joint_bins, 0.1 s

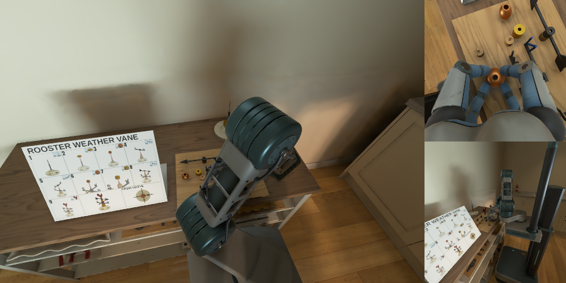R joints -50 119 19 137 -31 42 19, 357 19 40, 23 48 -85, 39 -84 -37, 36, tips 0 -27 157, 27 0 157, 0 28 157, -28 0 157. Torso joints 573. Base. Head -13 48. Camera 17 145 724, 65 -15 -75, -23 -97 0

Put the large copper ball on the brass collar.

129 128 123 128 126 132 130 34 128 128 128 128 128 128 128 128 128 128 128 128 128 128 128 128 128 128
